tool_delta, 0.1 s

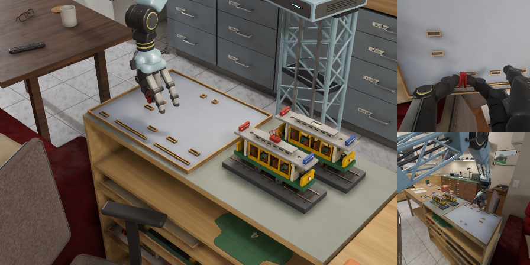R -182 980 1635, 4 100 -4, 65 -6 -76, 10, tips 0 -20 175, 30 96 176, 0 13 178, -30 96 176. Camera 1957, -1 57 82, 100 2 0

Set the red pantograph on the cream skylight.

R524553493498504479490t500514494i500500500m500479490r500500500
